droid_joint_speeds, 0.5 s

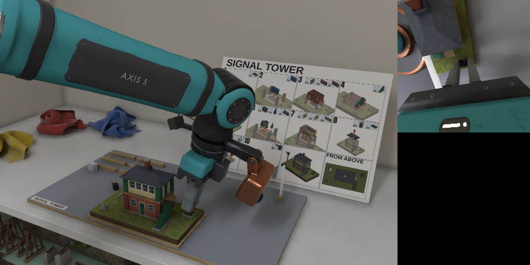R joints 35 2 110 14 75 60, 555 -278 55, 4 26 -97, 99 -16 0, 19. Camera -62 -475 450, 89 27 -36, 29 -96 2

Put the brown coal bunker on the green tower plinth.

[0.00, 0.01, 0.02, 0.00, -0.03, -0.01, 0.90]
